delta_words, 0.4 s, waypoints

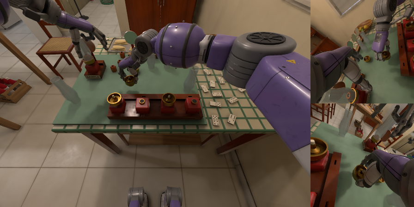R -123 393 413, 0 100 0, -89 0 46, 45, tips 15 18 124, 24 79 125, 5 77 125, -10 40 60. L -259 264 448, 0 100 0, -79 0 -61, 91, tips 15 6 125, 24 -100 126, 6 -100 125, -10 -40 66. Base. Head 0 56. Camera 483, 0 82 57, 100 0 0

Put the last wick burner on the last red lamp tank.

R right 84 up 51 near 40 ccw 40 close 15t503533490i498480496m500484495r500501497 L right 34 down 29 away 30 ccw 11 close 1t500500500i500500500m500500500r500500500 B500500500 E500499
